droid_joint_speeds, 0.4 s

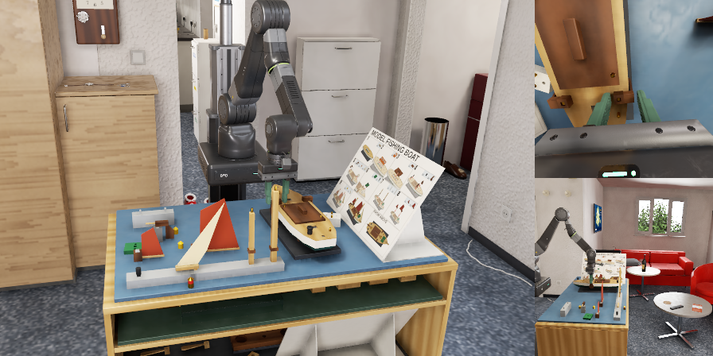R joints -11 44 92 -1 44 7, 541 26 107, -1 -1 -100, 7 -100 1, 41. Torso joints 480. Base. Camera 1912 -375 713, -90 24 -35, 25 97 3

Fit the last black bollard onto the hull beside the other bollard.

[-0.02, -0.12, 0.00, 0.00, 0.12, 0.02, 0.67, 0.000, 0.000, 0.000, 0.000]
